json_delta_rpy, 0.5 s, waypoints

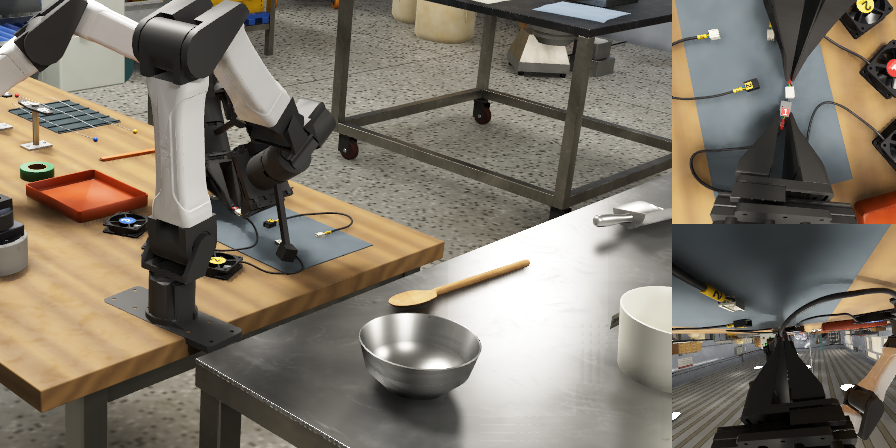R 354 -180 36, 30 79 -54, -95 30 -8, 3. L 379 -128 33, -23 -53 -82, -87 49 -8, 12. Camera -933 -1249 682, 76 53 -37, 59 -80 7

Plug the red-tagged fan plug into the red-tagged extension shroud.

{"right": {"position": {"x": 1.7, "y": 4.0, "z": -0.3}, "grip": 0.00}, "left": {"rotation": {"roll": 0.2, "pitch": -0.5, "yaw": -0.4}, "grip": 0.02}}
